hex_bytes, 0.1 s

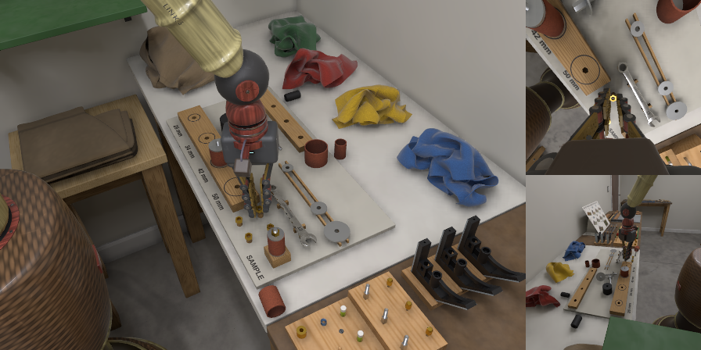R -57 654 608, 1 100 0, 100 -1 -8, 11. Base. Camera 705, -5 69 72, 100 7 0

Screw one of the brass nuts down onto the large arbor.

8587C977C7FD8066B6F01800800800
